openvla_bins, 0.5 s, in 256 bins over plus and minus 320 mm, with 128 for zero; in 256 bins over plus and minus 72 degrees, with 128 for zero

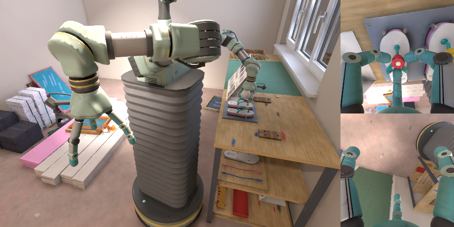R -182 71 507, 2 86 52, 48 -46 74, 142, tips 0 -82 147, 71 41 147, -71 41 147. L 536 -89 1358, 2 86 51, 10 51 -86, 27, tips 0 22 132, 19 -11 132, -19 -11 132. Base. Camera 709, -3 -86 -52

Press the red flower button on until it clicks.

128 128 128 128 128 128 255 128 128 128 128 128 128 128 128 128 129 124 125 128 128 128 31 128 124 128 126 130 128 131 130 129 128 128 128
